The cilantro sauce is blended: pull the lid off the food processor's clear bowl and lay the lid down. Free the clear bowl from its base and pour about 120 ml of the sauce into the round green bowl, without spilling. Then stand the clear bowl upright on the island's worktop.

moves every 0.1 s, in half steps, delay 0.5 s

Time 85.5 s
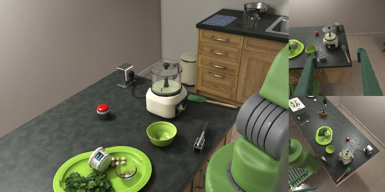C532 R637605499434556551556492582140e619513412

hold
R492502504
R480504511500502500500
R463510519498504498500
R445516526496504496500
R427520537494506498500
R418524543492506498491
R412524545492506496500
R412524545492506496484
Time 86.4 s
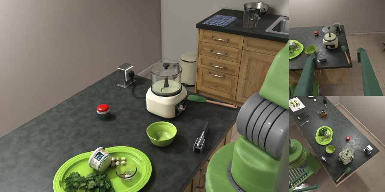C532 R632606502435556551558493581140e616512413

R410520546494506498500
R412520545494506498483
R412520545494508498500
R410522546496508496483
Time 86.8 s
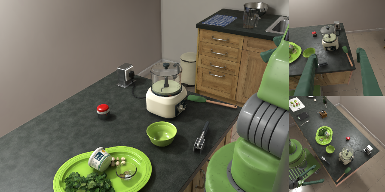C532 R614612511438561550561496579131e607508414

R410522546496508496500
R410522546496508496482
R410522546496508496500
R410524544494510494484
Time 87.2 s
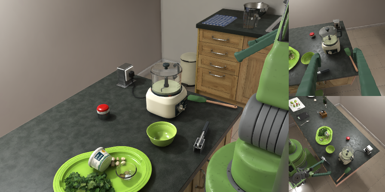C532 R592617522442565550565499576108e597506416

R412526543494510494500
R412526545494510494483
R412526545494510496500
R410526546496510496490
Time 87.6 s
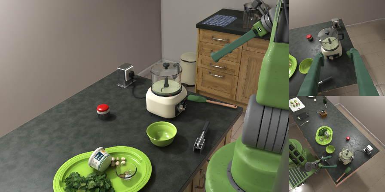C532 R574622531447569550569500573087e589506419

R410526546498510496500
R410524546498510496500
R418522543500508498500
R429522539500506500500
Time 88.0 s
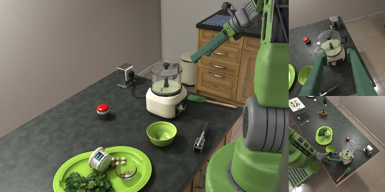C532 R551629542455574549575501567064e580507425

R447520530500504500500
R465516521
R482510513502502502500
hold
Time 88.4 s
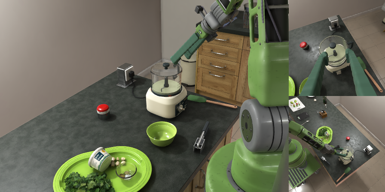C532 R534633551460577550579500562062e572511433

hold
hold
R500502502500500500495
R498512508
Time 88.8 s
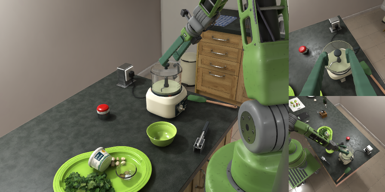C532 R526637556462577551580500560062e567514438

R495524514500500500492
R491534518500502500500
R487536521
R487530519
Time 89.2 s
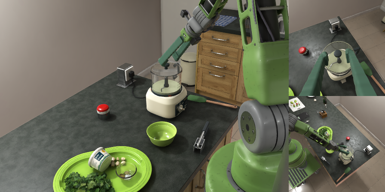C532 R526637556462577552580500560062e567514439

R489522516
R494510510
hold
hold
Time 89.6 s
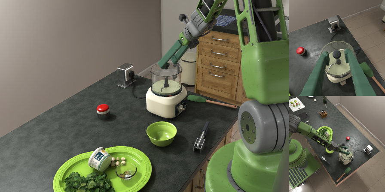C532 R524644560462577552581500559054e566518445

R500500500500500500460
R500500500500500500460
R500500500500500500460
hold
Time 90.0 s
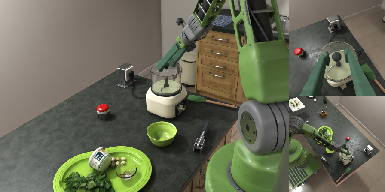C532 R522647562462577552581500559054e565520448

R500500500500500500460
R500500500500500500460
R500500500500500500465
hold
hold
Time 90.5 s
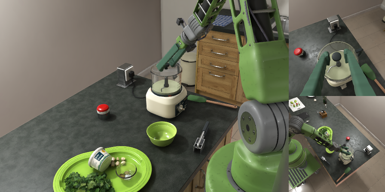C532 R522647562462577552581500559039e565520448

hold
R502494500
R502486500
R502474500
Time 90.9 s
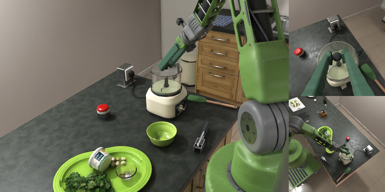C532 R522647562462577552581500559030e565520447

R502470500
R498474500
R498474500
R500482498
R500494500
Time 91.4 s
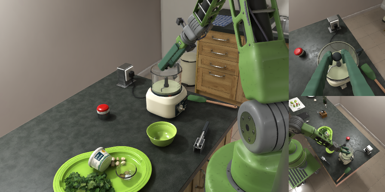C532 R522645562462577552581500559030e565519446

hold
hold
R514496493500502500500
R530494489500504500500
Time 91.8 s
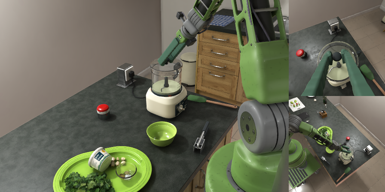C532 R522639562462577552581500559030e565517443

R547490482500504500500
R565490475500506500500
R583490471500508500500
R593492466500510500500
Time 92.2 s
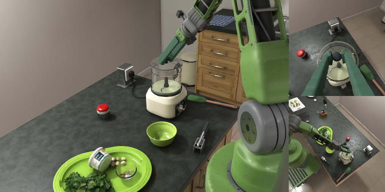C532 R524639562462577552581500558030e566517443

R597498464498512498500
R597506464498512498500
R591522466498512498500
R585540471498512498500
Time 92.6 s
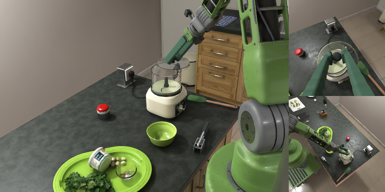C532 R535637558464576554583500555030e571513437

R569564475498512498500
R551584482500512498500
R534596489500512498500
R522596491500510500500
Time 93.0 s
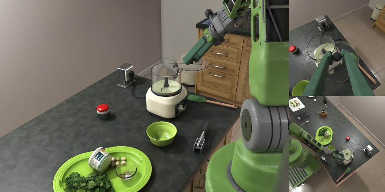C532 R559638549469576557588500547030e578510431

R514588493500506500500
R510576498500504498500
R506564500500504498500
R502554500500504500500
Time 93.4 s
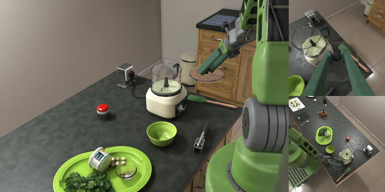C532 R570653545474576559592500540030e583515439

R502548498
R502546500
R502548500
R500550500
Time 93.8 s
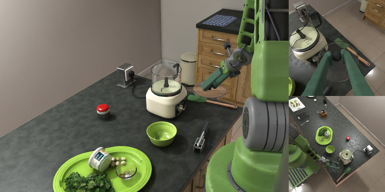C532 R573672544477577560593500536030e585524451

R500550498
R500548498
R502548500
R500548500
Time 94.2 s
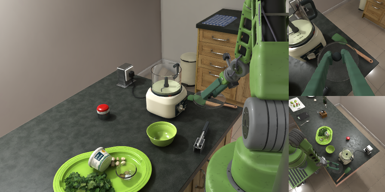C532 R574683544477577560594500535030e587531459

R500540500
R500530500
R500516498
hold
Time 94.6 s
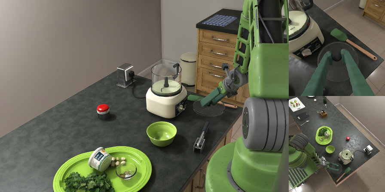C532 R574694544477577560594500535030e588540466

hold
hold
hold
R500504500
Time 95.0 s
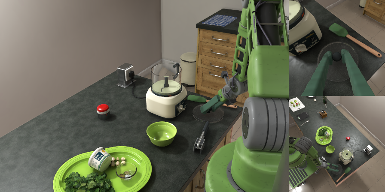C532 R574703544477577560594500535030e589546471

R500508500
R500510500
R500510500
R500500500
hold
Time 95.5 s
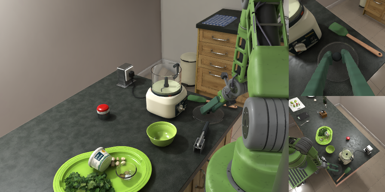C532 R574703544477577560594500535030e589546471

hold
hold
hold
hold
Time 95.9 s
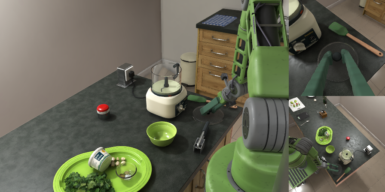C532 R574704544478577560594500535030e589547471

R500500500500500500520
hold
hold
hold
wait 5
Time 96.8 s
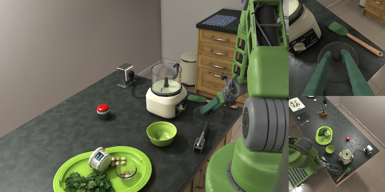C532 R574704544478577560594500535030e589547471

hold
hold
hold
R502486498
